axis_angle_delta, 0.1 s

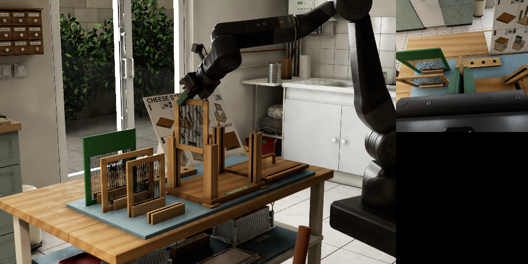R 399 512 305, 73 22 -65, 29 -96 0, 5. Base. Camera -988 1237 535, 85 -48 -20, -49 -87 0

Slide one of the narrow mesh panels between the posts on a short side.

position: 0.0 0.0 -5.1; rotation: -0.69 0.72 0.00 0.2; gripper: 0.0
base: 0.0 0.0 0.0
